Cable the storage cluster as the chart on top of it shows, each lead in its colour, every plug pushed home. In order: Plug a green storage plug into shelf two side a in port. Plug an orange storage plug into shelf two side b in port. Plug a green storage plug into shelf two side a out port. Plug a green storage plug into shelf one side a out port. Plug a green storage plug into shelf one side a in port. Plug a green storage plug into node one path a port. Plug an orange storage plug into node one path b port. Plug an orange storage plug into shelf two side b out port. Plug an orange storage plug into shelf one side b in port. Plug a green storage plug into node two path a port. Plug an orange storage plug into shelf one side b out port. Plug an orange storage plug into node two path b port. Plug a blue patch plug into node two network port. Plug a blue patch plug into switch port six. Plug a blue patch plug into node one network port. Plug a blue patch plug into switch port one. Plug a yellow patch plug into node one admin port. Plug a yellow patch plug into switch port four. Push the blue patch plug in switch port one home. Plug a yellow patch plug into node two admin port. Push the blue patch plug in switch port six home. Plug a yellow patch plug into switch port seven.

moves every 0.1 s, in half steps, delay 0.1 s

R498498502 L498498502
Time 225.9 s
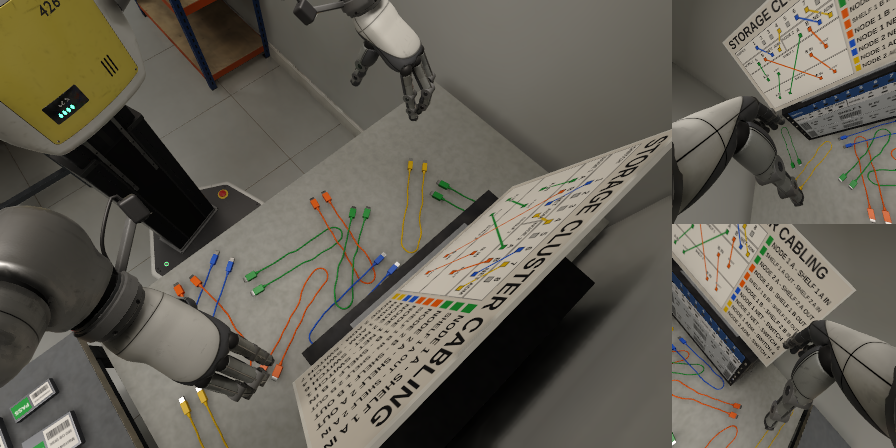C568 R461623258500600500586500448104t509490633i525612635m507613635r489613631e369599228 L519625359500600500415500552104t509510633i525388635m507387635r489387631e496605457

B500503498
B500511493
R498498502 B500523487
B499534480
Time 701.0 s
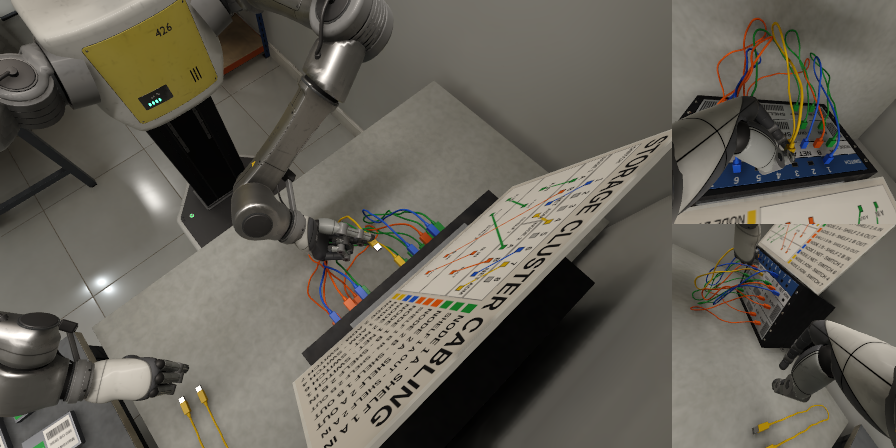C568 R417692249525597504597475495008t516534634i517568635m507547580r489543571e309616285 L513672307599505491506400507000t517461634i517440636m507452568r489453560e504601375

L526510474
L518502488t505464483i508537480
Lt505464483
Lt505464483
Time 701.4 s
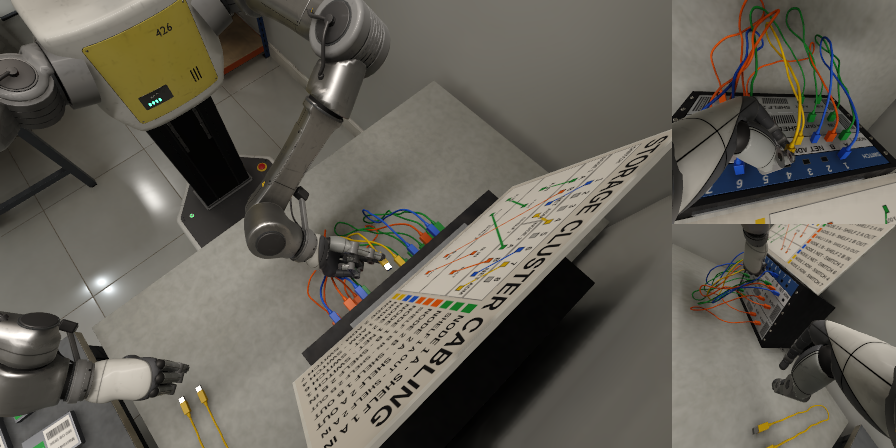C568 R417692250525597504597475495008t516534634i517568635m507547580r489543571e309616285 L518676301599504488505400505000t517461634i517440636m507452568r488453560e503606373

Lt504467485i507535482
Lt503475490i505527488m500499499r500500499
Lt502482494i504520492
Lt502482494
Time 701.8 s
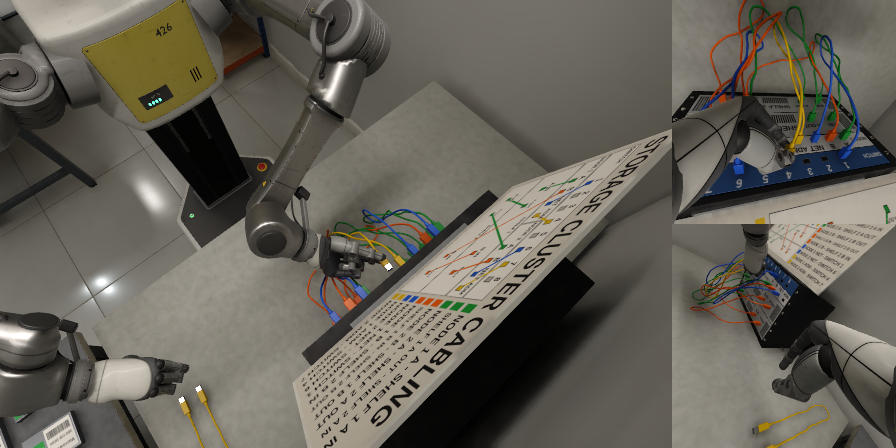C568 R417692249525597504597475495008t516534634i517568635m507547580r489543571e309616285 L518676301599504487505400505000t517461634i517440636m507452567r488453560e503606373

L502496504t502482494
Lt502482494m500500501
Lt502481494r500500501
Lt502481494
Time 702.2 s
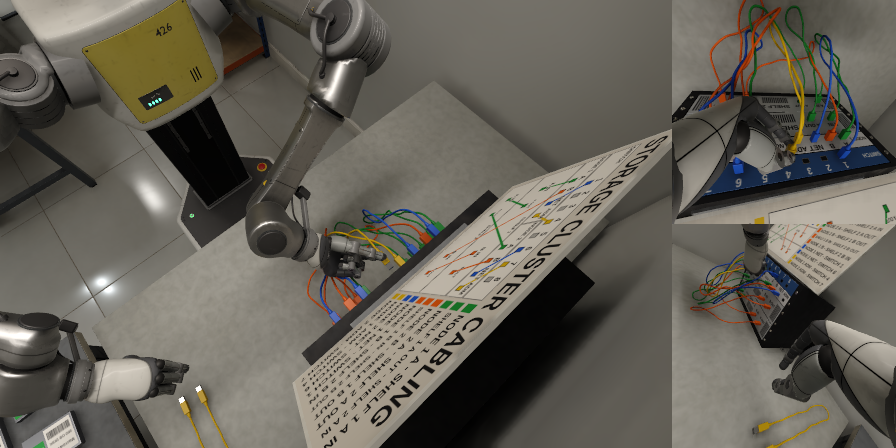C568 R417692249525597504597475495008t516534634i517568635m507547580r489543571e309616285 L518675301599504487505400506000t516462635i524441637m507451567r488453559e504606373

Lt502481494
Lt502482494
Lt502482494
Lt502482494
Lt502482494
Lt502482494
Lt502482494
Lt502482494
L500498504t502482494
L490498514t502482494
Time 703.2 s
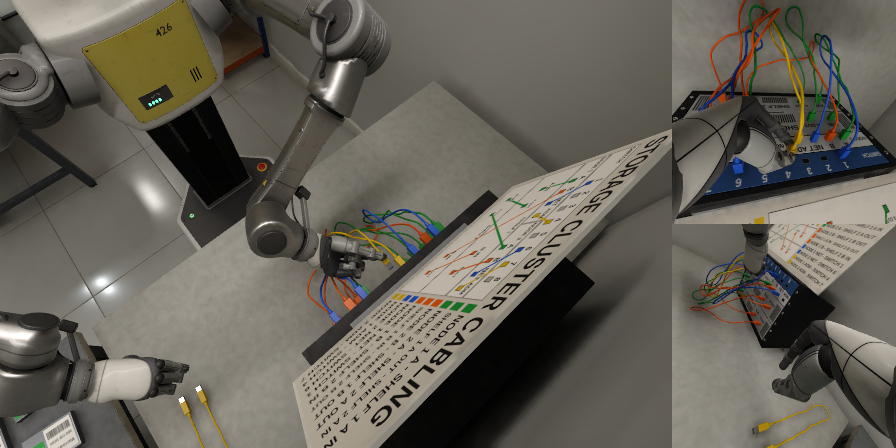C568 R417692249525597504597475495008t516534634i517568635m507547580r489543571e309616285 L518675301599505487505400506000t516462635i524440637m507451568r488453560e504606373

L478498530t502482494
L465496549500498500500t502479493i497522491
L453494563498494502500t503475491i498525489
L459486567494480506500t503472488i499529486
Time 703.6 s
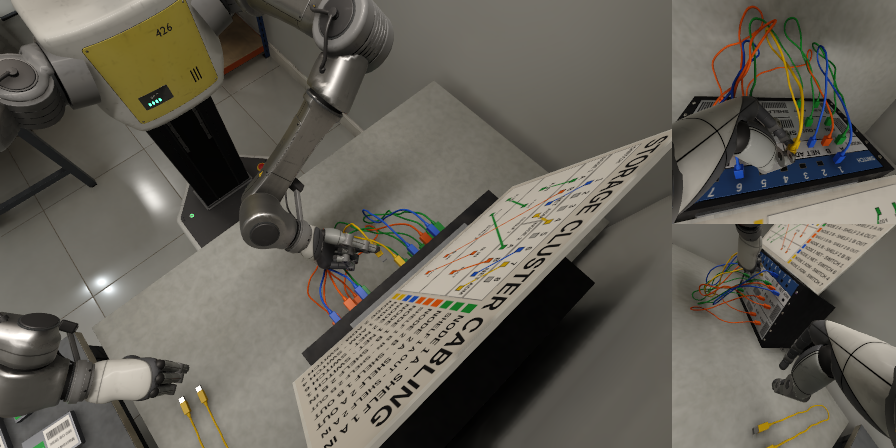C568 R417692249525597504597475495008t516534634i517568635m507547580r489543571e309616285 L514675306599505487505400506000t517462635i523440637m507451568r488453560e505604375

L479474562488464512500t504468486i504533483
L497462554482450516500t504465484i507536481e510478520
L509454550476440516500t505464482i507538479e512474524
L515454548474436516500t505464482
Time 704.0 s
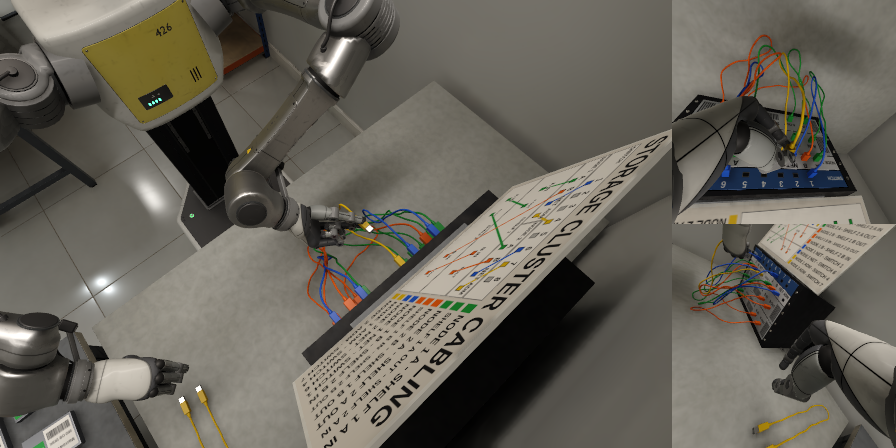C568 R417692250525597504597475495008t516534634i517568635m507547580r489543571e309616285 L508671320599512509511402516000t517461635i518440637m507451568r488453560e507600379

L517458550472436514500t505464482
L519468552470436510500t505464483
L519478552468436506500t504467485i507535482
L521492552470436500500t503471488i506530485
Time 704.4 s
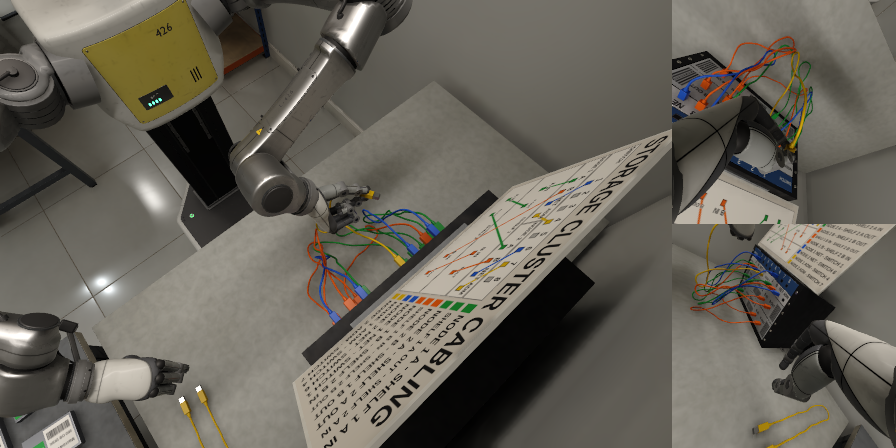C568 R417692250525597504597475495008t516534634i517568635m507547580r489543571e309616285 L511663332583528548507409541000t517461635i517440637m507451568r488453560e513595387

L521504554470438498500t502479493i504522491m500500499r500500499e525496538
L519518554470438494500t502482494i504520492
L519528556470438492500t502479493i504523491
L521538556472438488500t502480493i503521492
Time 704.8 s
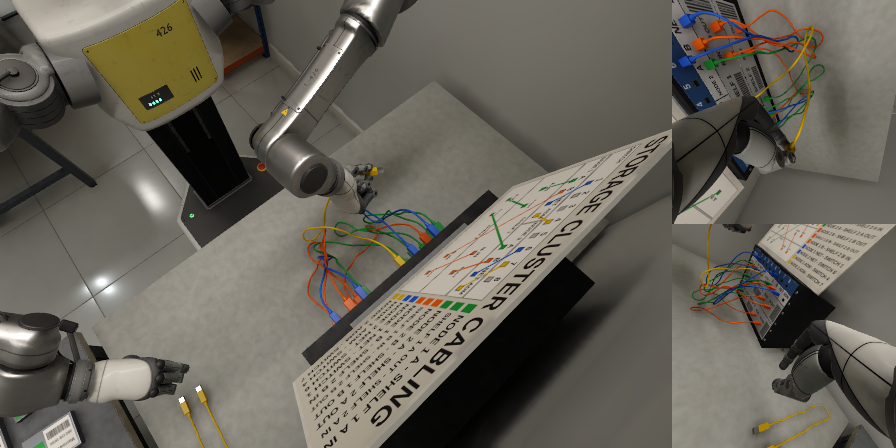C568 R417692250525597504597475495008t516534634i517568635m507547580r489543571e309616285 L514664344554542573482421559001t516462635i518440637m507451567r488453560e519594397

L521542556474438484500t503477491i500524489m500500501r500500501
L521546558476438480500t503479493i500522491
L519546558476438478500t503477491i499524489e520514534
L519546558480438476500t504473489i505527488e516514528
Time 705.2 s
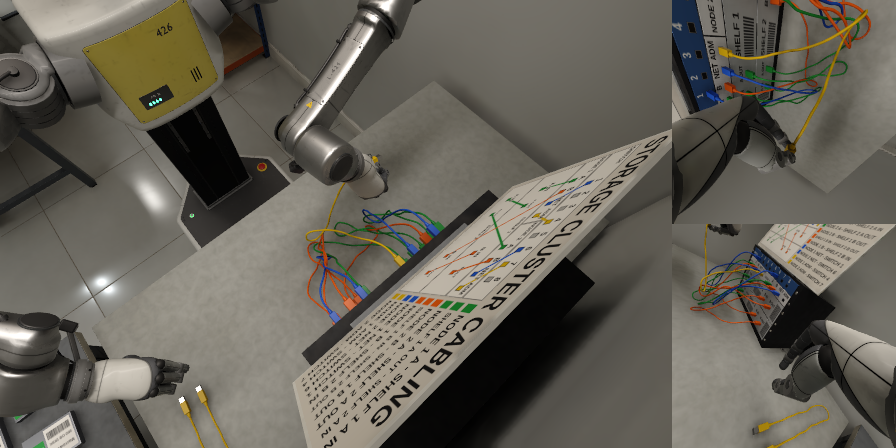C568 R417692250525597504597475495008t516534634i517568635m507547580r489543571e309616285 L517674356523554581447437557001t516462635i517440636m507451567r488453560e525597406

L519546560484438474500t504469487i506531485
L517548560486438472500t504473490i505527488e510514514
L517548558488438470500t503478492i503522491m500500499r500500499e502498504
L517548558494438470500t503478492e502504500
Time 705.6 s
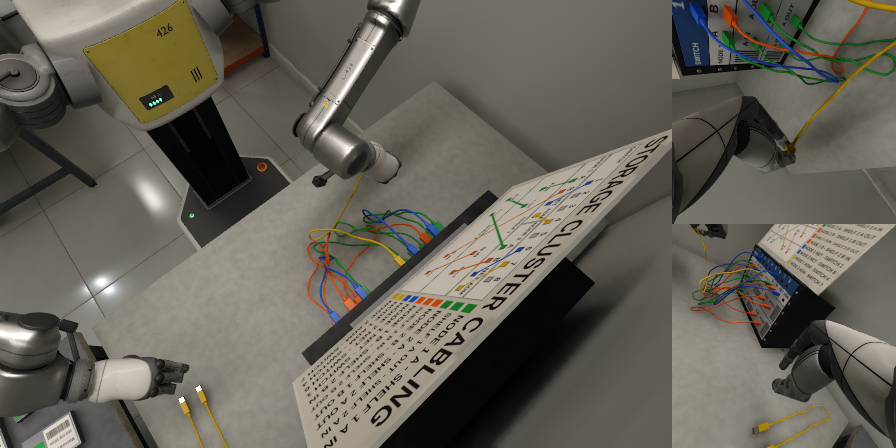C568 R417692250525597504597475495008t516534634i517568635m507547580r489543571e309616285 L520687370493564576412460526000t516462635i518440637m507451568r488453560e529599412

L517548560498438468500t504475490i504526489e506520498
L517560560500438468500t504471488i502529486e508536494
L517576558504438468500t504474490i501527488
L517594554506444472500t504477492i503523490
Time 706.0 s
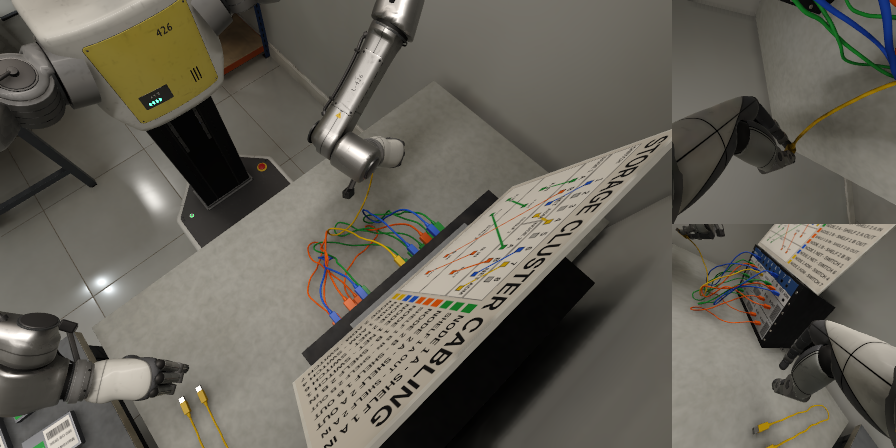C568 R417692249525597504597475495008t516534634i517568635m507547580r489543571e309616285 L523697380477569569403479488000t516462635i518440637m507451567r488453559e530603412

L515608550508450476500t504475491i504526489m500500501
L511606538506462482500t505471488i504529486r500500501
L506592526504476488500t505468486i505532484
L502570514502488494500t506464483i507535481
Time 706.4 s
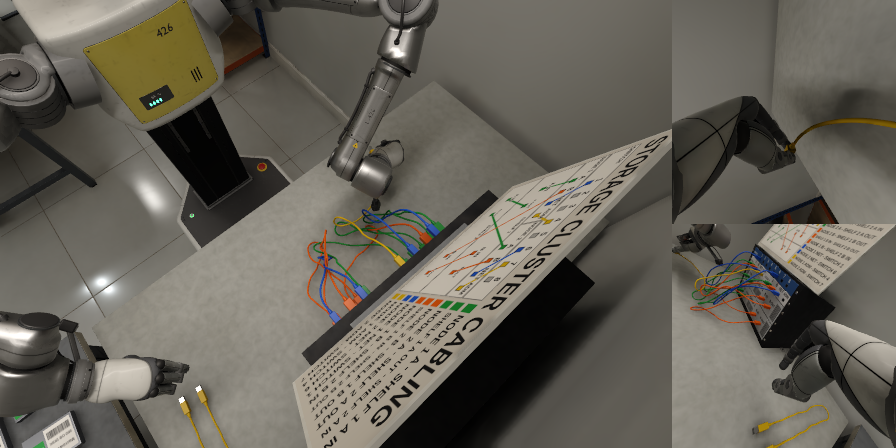C568 R417692249525597504597475495008t516534634i517568635m507547580r489543571e309616285 L526719390464570561412498452000t516462635i518440637m507451567r488453560e532619409

L500552506t506462482i507537480
L500538502t506463482
L500532502t506467486i507532484
L500522502t505475490i505525489m500500499r500500499
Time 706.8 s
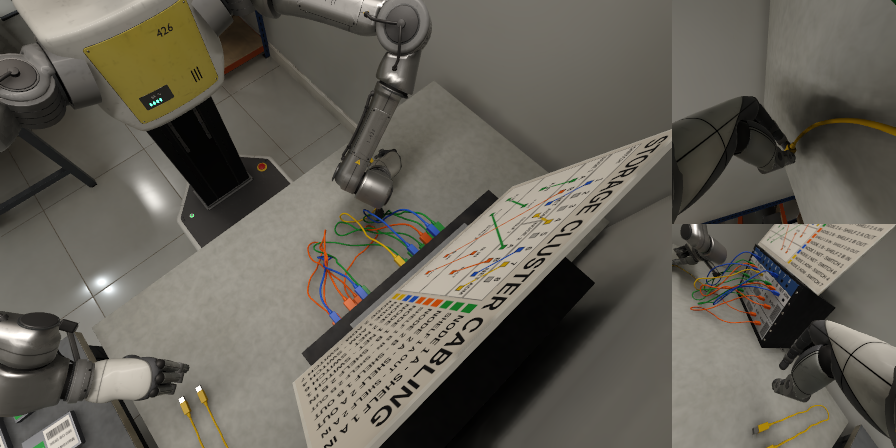C568 R417692250525597504597475495008t516534634i517568635m507547580r489543571e309616285 L526733391463570560415501447000t516462635i517441636m507451568r488453560e531631406

L500508502t504481494i504519493
hold
hold
Lt504480493i499522491m500500501
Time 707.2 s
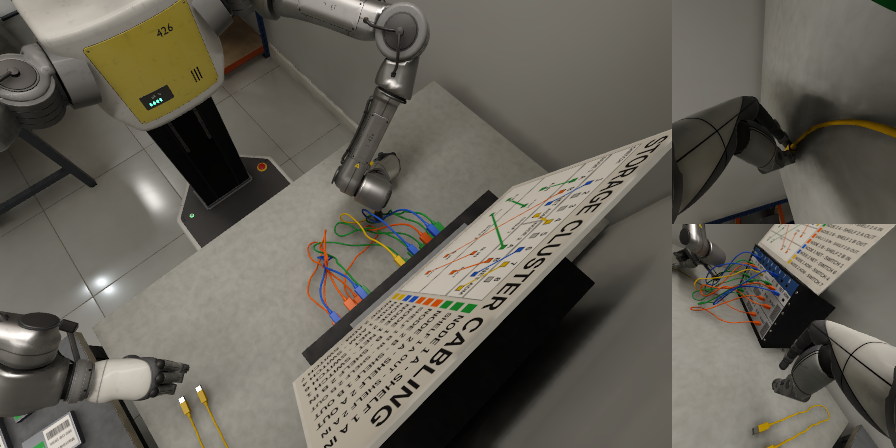C568 R417692250525597504597475495008t516534634i517568635m507547580r489543571e309616285 L526735391463571560415500447000t516462635i522440637m507451567r488453559e531631406

Lt505476491i499526488r500500501
hold
Lt505481493i502520492
Lt505481493
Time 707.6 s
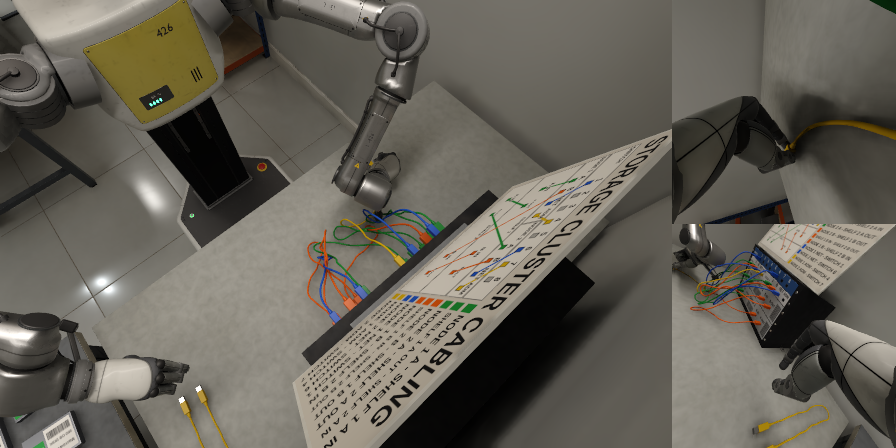C568 R417692249525597504597475495008t516534634i517568635m507547580r489543571e309616285 L526735391463571560415500447000t516462635i517440637m507451568r488453560e531631406

Lt505480493
Lt504485495i503515495
L500500502t501495499i501505499
Lt500501500i500499500
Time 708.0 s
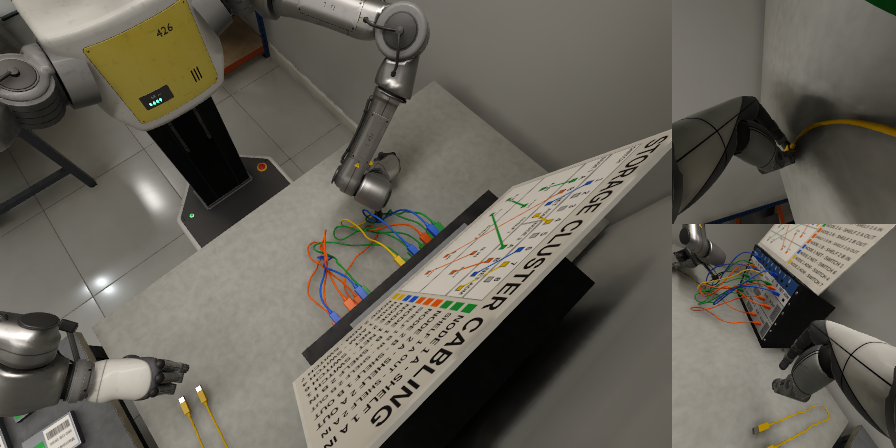C568 R417692250525597504597475495008t516534634i517568635m507547580r489543571e309616285 L526735391463571560415500447001t516462635i517440637m507451568r488453560e531631406

hold
Lt500501500
Li499497500
Lt500501499i499494499
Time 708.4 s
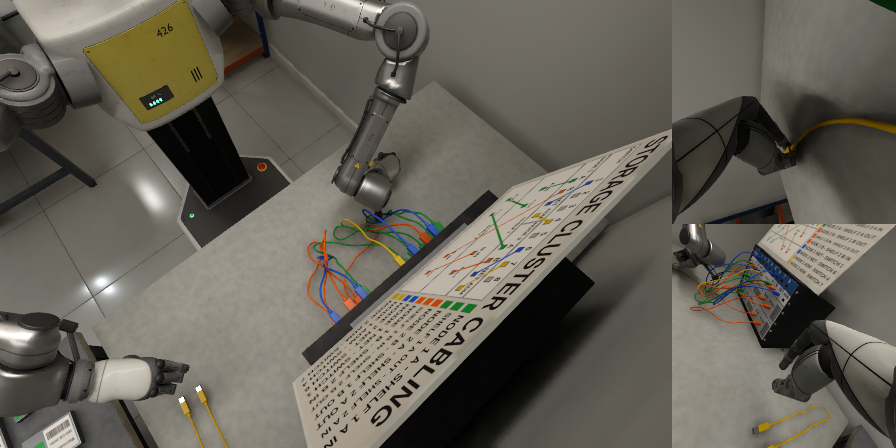C568 R417692250525597504597475495008t516534634i517568635m507547580r489543571e309616285 L526735391463571560415500447004t516466636i517441636m507451568r488453560e531632406

Lt500503499i498485500m500501503r500501503
Lt499506498i498484496m500502507r501503506
Lt499506499i499489498m500501505r501503507
Lt499503500i500497500m500503505r500502507
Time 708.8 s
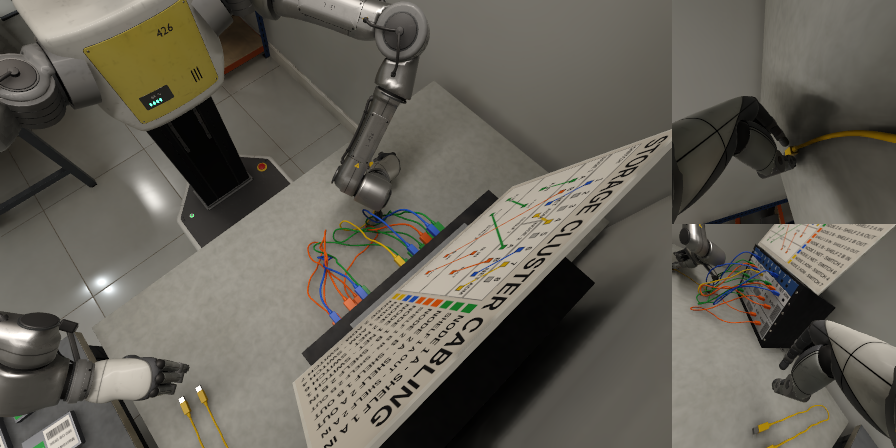C568 R417692250525597504597475495008t516534634i517568635m507547580r489543571e309616285 L526735391463571560415500447012t515469634i516430636m507452571r489455563e531632406

Lt500500501i500502501m500501504
Lt500499500m500501504r500500503
Li500502500r500500502
L502496502m500500502
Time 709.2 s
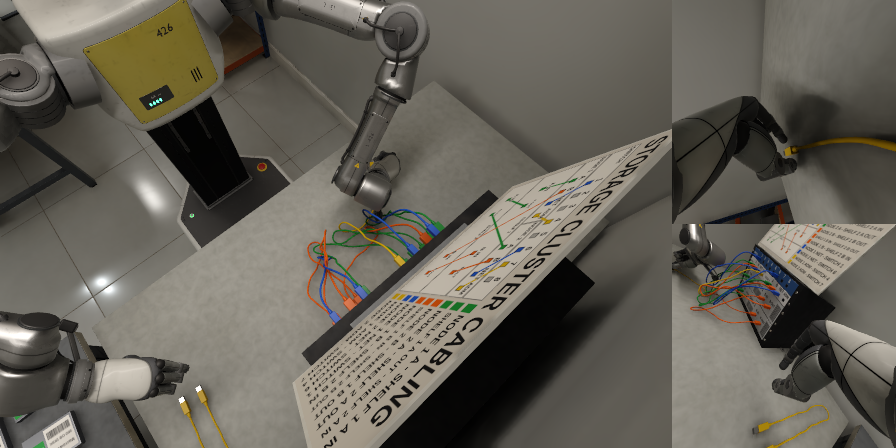C568 R417692250525597504597475495008t516534634i517568635m507547580r489543571e309616285 L526735391463571560415500447015t515472635i516427635m507454577r489457570e531631406

L506482494m500500502e496488490
L512466484m500499502
L516454476
L516450476m500499501
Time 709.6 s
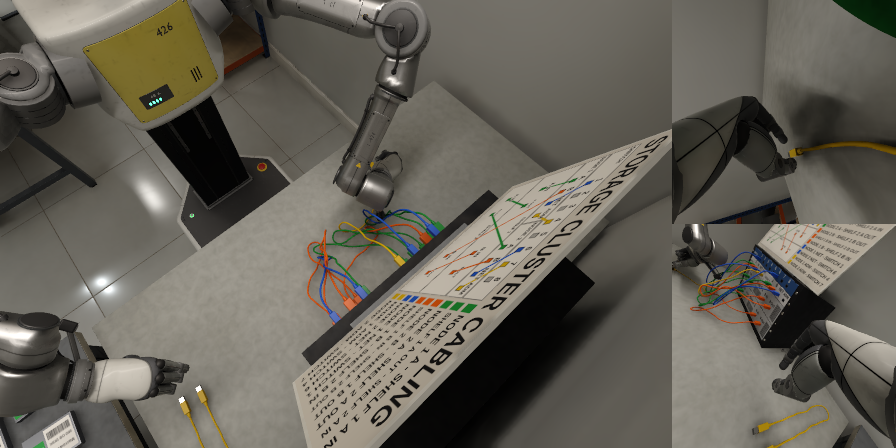C568 R417692250525597504597475495008t516534634i517568635m507547580r489543571e309616285 L527731389463571560415500447014t515471634i516427635m507454579r489457571e531628405

L508454490
L498466504
L494482508
hold
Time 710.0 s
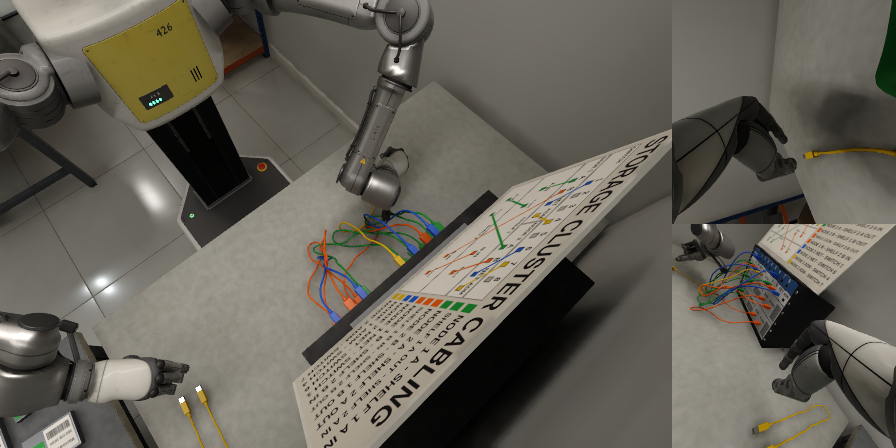C568 R417692249525597504597475495008t516534634i517568635m507547580r489543571e309616285 L529722386463571560415500447015t515471634i516427635m507453580r489457571e531622406

L500498502
hold
hold
hold
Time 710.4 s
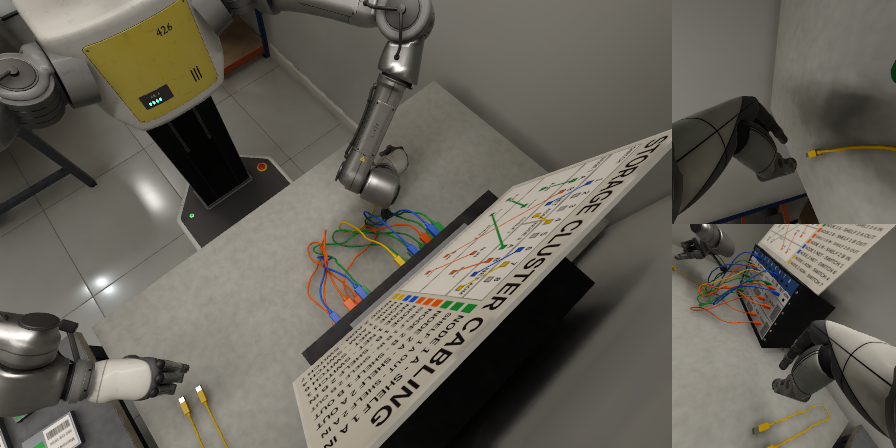C568 R417692249525597504597475495008t516534634i517568635m507547580r489543571e309616285 L529722387463571560415500447015t515471634i516427635m507453580r489457571e531622406

L496508506500508500500
L492516508500518500500
L490522510500526500500
L488528512500532500500
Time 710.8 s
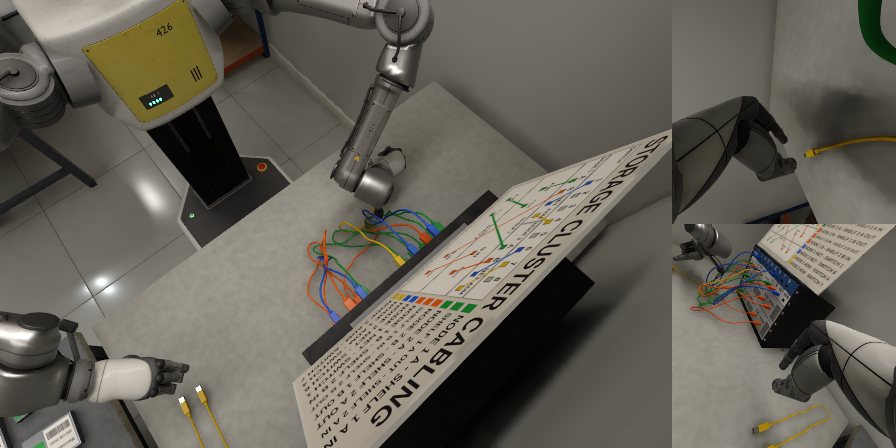C568 R417692250525597504597475495008t516534634i517568635m507547580r489543571e309616285 L528724387469571563411500455015t515471634i516427635m507453580r489457571e531623405

L486530512500534500500
L486530512498534500500
L488532514498530500500
L488532512500524500500e494520486
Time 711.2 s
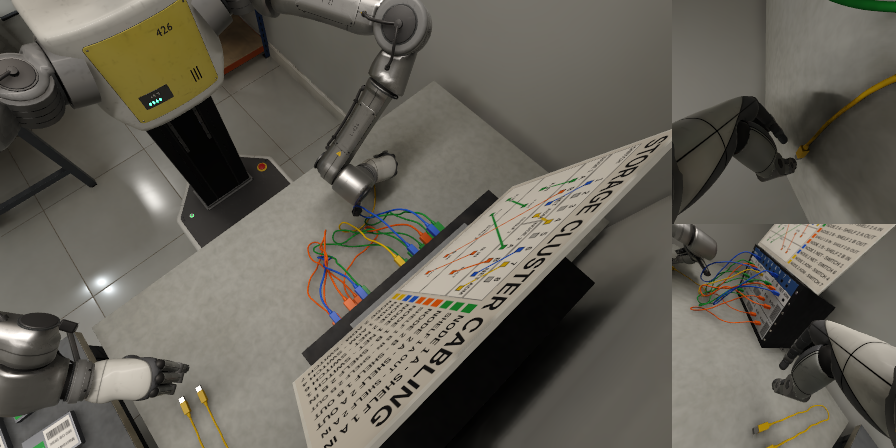C568 R417692250525597504597475495008t516534634i517568635m507547580r489543571e309616285 L526731390485571569402500479015t515471634i516427635m507453580r489457571e530626404

L494530508500514500500e494520484
L498524504
L500514502
hold
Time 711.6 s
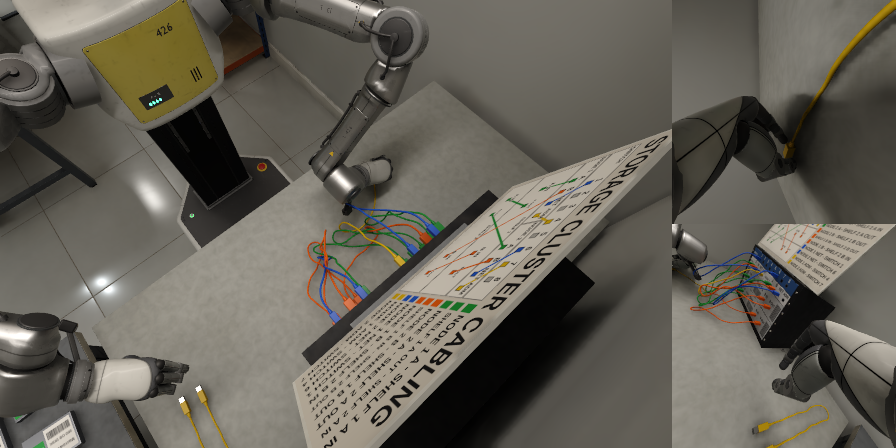C568 R417692249525597504597475495008t516534634i517568635m507547580r489543571e309616285 L525737391491570571401500487015t515471634i516427635m507453580r489457571e529630402

hold
Lt500499500i500502500
Lt501496500i501505500
hold
Lt501496500i501506500
Lt501496500i501507499
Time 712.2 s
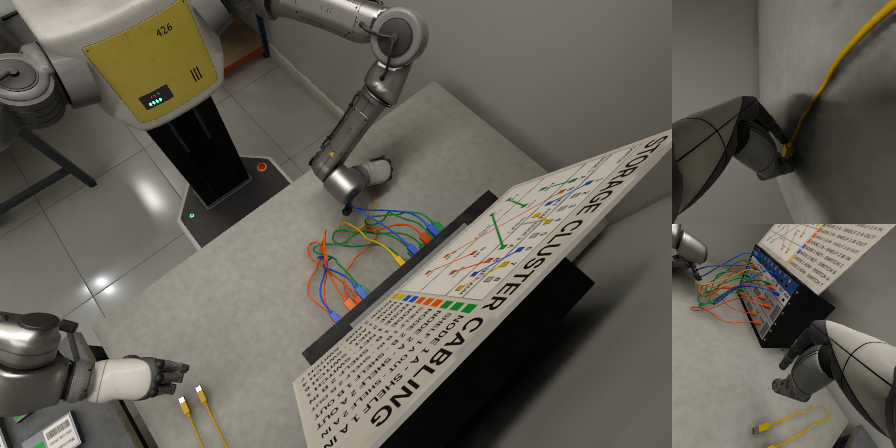C568 R417692250525597504597475495008t516534634i517568635m507547580r489543571e309616285 L525737391491570570401501487012t515469634i516428636m507453580r489457571e529630402

Li501508499
Lt500496500i501508499
Lt501496500i501507500
Lt501495500i501507499
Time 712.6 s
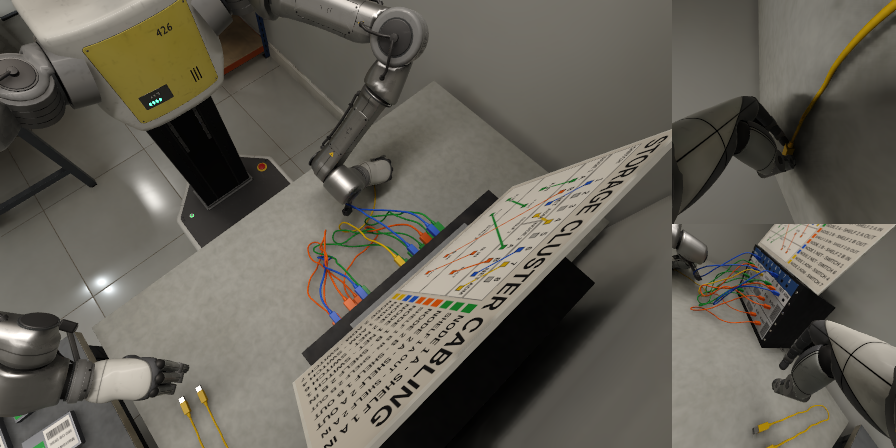C568 R417692250525597504597475495008t516534634i517568635m507547580r489543571e309616285 L525736391491570570401501487008t516466634i516432636m507453580r489457571e529630402

Lt501495500i501509499
Lt501495500i502510499
Lt501494500
Lt501493500i501509499
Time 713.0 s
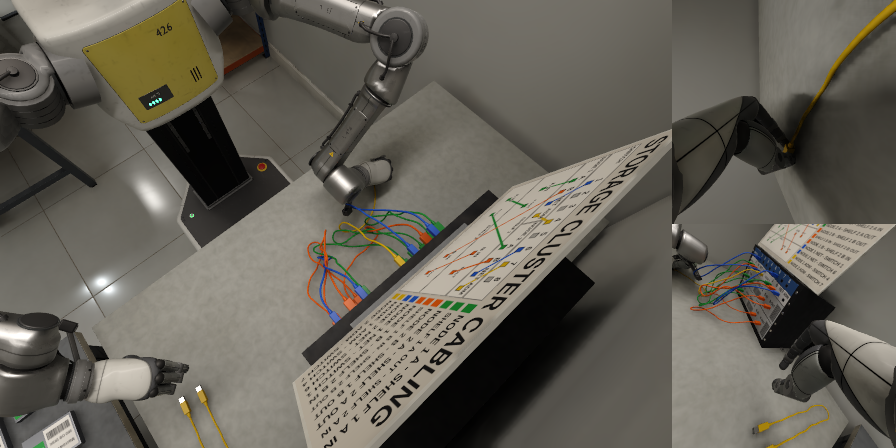C568 R417692250525597504597475495008t516534634i517568635m507547580r489543571e309616285 L525736391491570570401501487002t516463635i517436637m507453580r489457571e529630402

Lt501494498i502510497
Lt502484494i504519493m500500498r500500498
Lt503474489i505528488m500500496r500500497
L498502504t503471488i505531486
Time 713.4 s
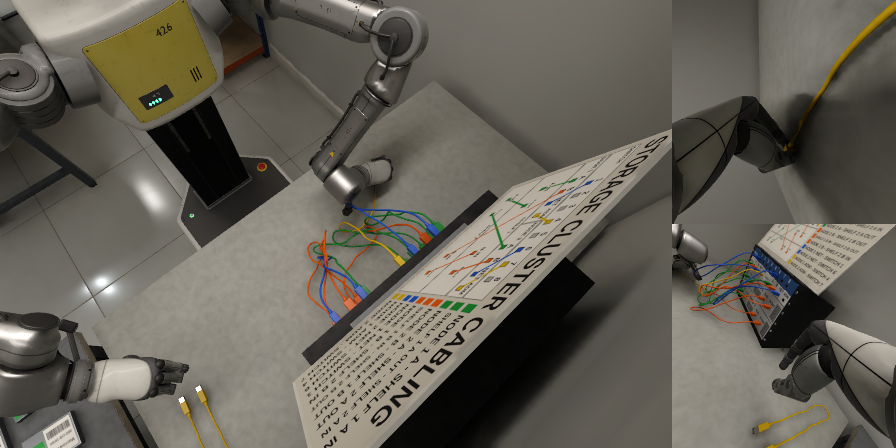C568 R417692250525597504597475495008t516534634i517568635m507547580r489543571e309616285 L525736391491570571401501487000t517461635i518438637m507453579r489457570e529630402

L498494504t503473488i505532485m500500497r500500497
L498480504t503473488m500500497r500500497
L500470502t502476490i504528487m500500497r500500497
L500470502t502484494i503520492m500500497r500499497
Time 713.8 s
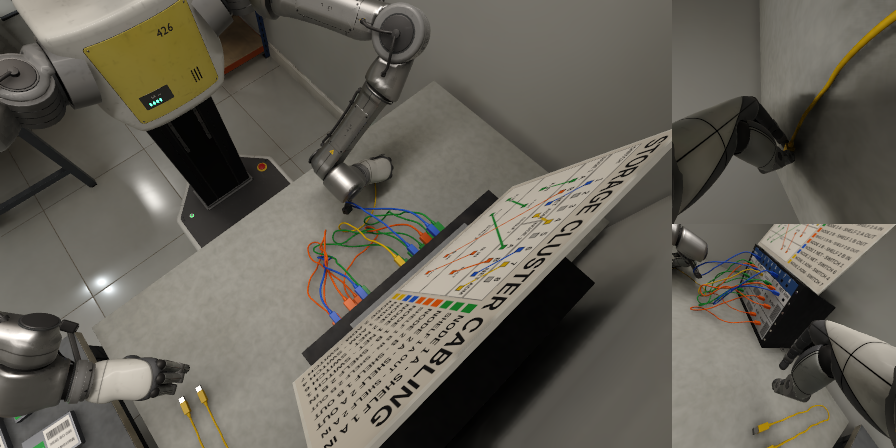C568 R417692249525597504597475495008t516534634i517568635m507547580r489543571e309616285 L525734391491571570401500487000t517460634i518439637m507453574r489457566e529629402

L500482502t501487496i502516494m500500497r500499497
Lt502486496m500500497r500499497
Lt502485496m500500497r500499497
Lt502485495m500499497
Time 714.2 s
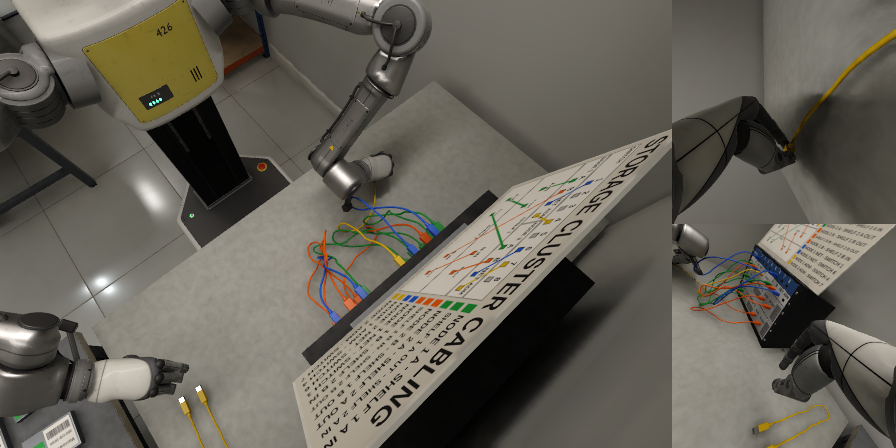C568 R417692249525597504597475495008t516534634i517568635m507547580r489543571e309616285 L525731391491571570401500487000t516462635i517439636m507453570r489455562e530626403

hold
Lt502484495m500499498r500499499
L498488504t502482494i503518494
L498470502498502500500t502481494i503519493r500499499
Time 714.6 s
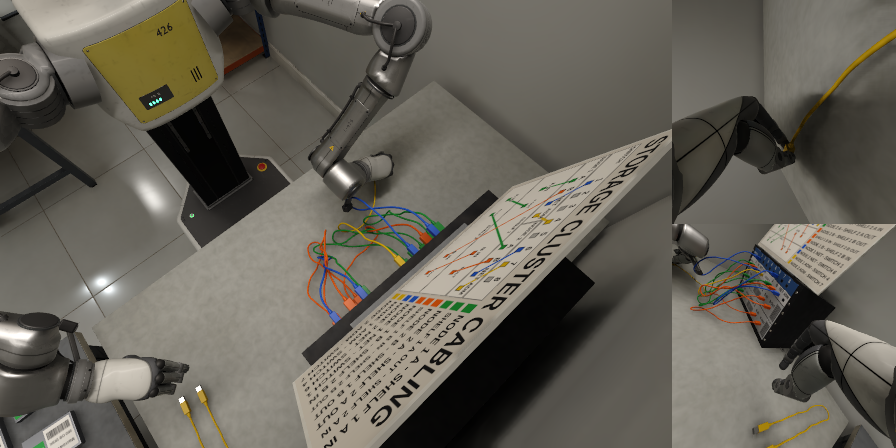C568 R417692250525597504597475495008t516534634i517568635m507547580r489543571e309616285 L525730391491570570401500487000t516462635i517439636m507452568r489454561e530626403

L498452492498510506500t502481494
L496440478500524514500t502481494
L491428460500538522500t502481493
L489418446502550530500t503480493i504521492e492430510
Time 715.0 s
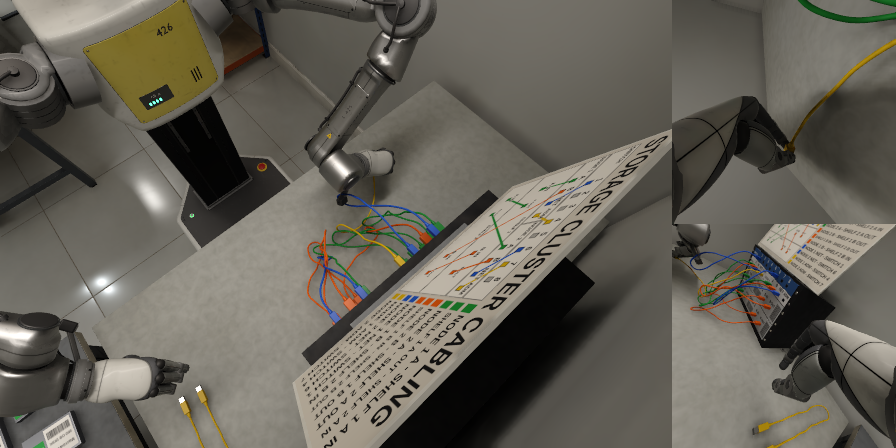C568 R417692250525597504597475495008t516534634i517568635m507547580r489543571e309616285 L524720387495570571400493500000t516462635i517439637m507452567r489454560e530618406

L487414438506556532500t503480493e488430506
L485414436510558532500t503476491i505525490e486436506
L485420438514558532500t504473489i503528487e486444504
L487426438516558532500t504470487i504531485e484452498
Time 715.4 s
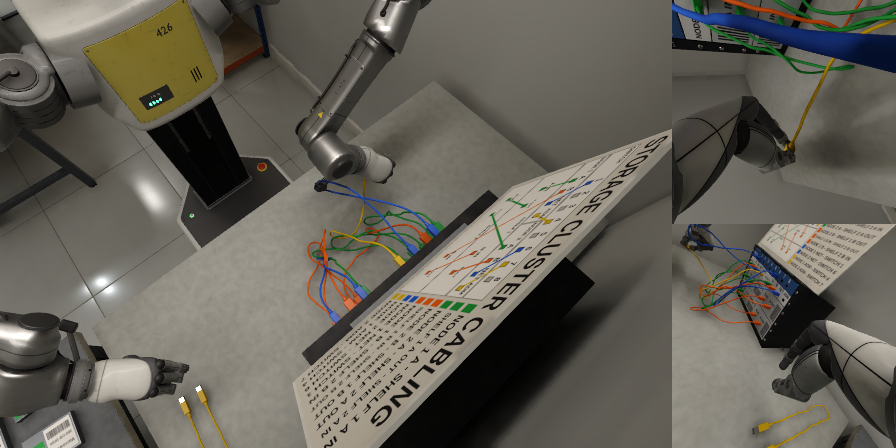C568 R417692250525597504597475495008t516534634i517568635m507547580r489543571e309616285 L522701374510567574413469539000t517461635i517439637m507452567r489454560e528603408

L487432436520558530500t505467485i507534483
L485440438522558528500t505464482i507537480
L485448438526558524500t505464482i508537480
L483454438528558520500t505464482
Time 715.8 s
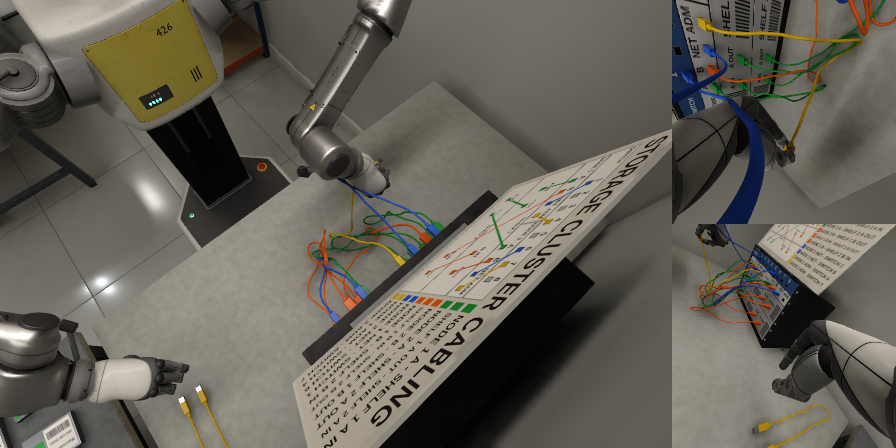C568 R417692250525597504597475495008t516534634i517568635m507547580r489543571e309616285 L519687360529558576445445563000t517461634i518439637m507452567r489454560e524594406

L483458440530558518500t505465483
L483460440530560514500t505465483e467488454
L483462442532560510500t505465483
L479460442532562506500t505465483
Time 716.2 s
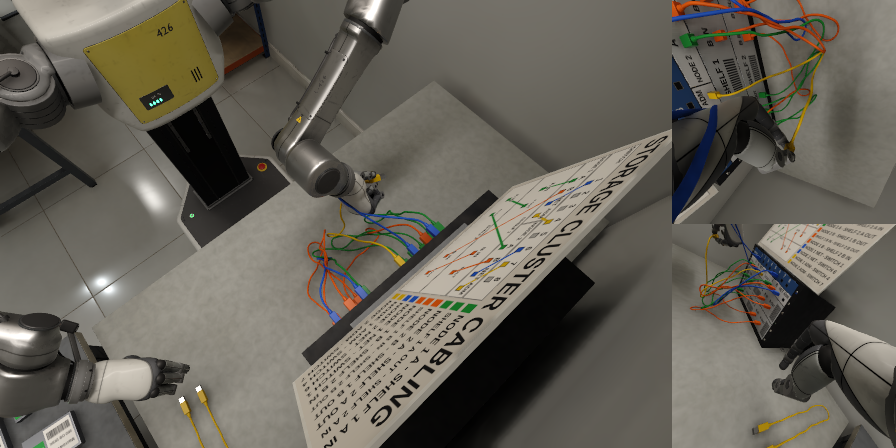C568 R417692249525597504597475495008t516534634i517568635m507547580r489543571e309616285 L518678346554546570481425563000t517461634i517439637m507452567r489454560e518591398

L471458440532564502500t505464482i508538479
L461454437530570498500t505464482
L447448431530578494500t505464482
L433444423528584490500t505464482e447480455
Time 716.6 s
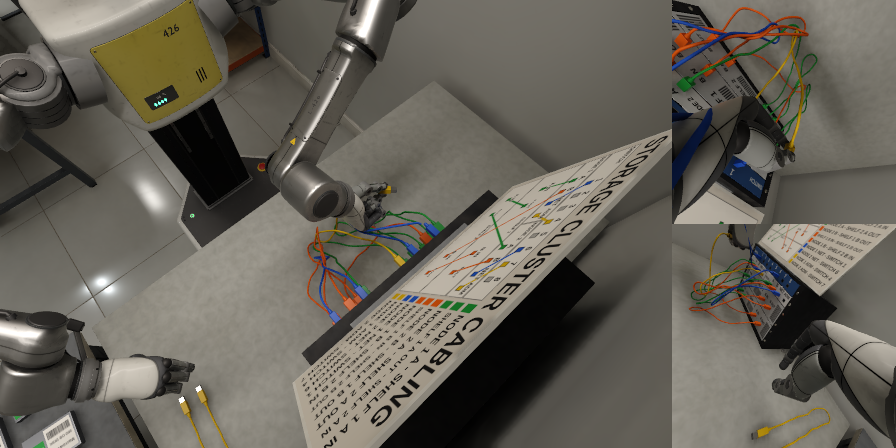C568 R420692250524597504597476495008t516534634i517568635m507547580r489543571e309616285 L522672336574530560503409542000t517461634i517439637m507452567r489454560e511591388

L482490500500500498500t505464482 B500500500
R486498500 L484490498500504500500t505464483
L480492492494514498500t505464483
L486498494t505464482
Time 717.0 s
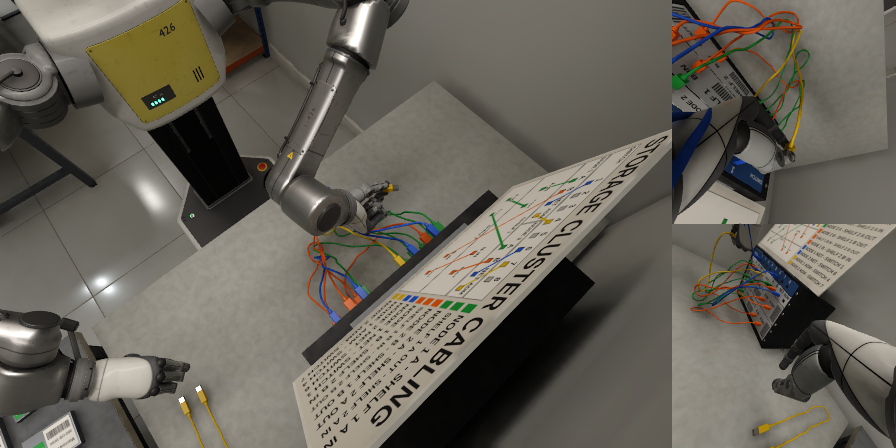C568 R417692250525597504597475495008t516534634i517568635m507547580r489543571e308616286 L522670336570524567498407536000t517461634i517439637m507452567r489454560e509592384

Lt505464482i508539479
Lt505464482
L482494494t505464482
L484496494t505464483
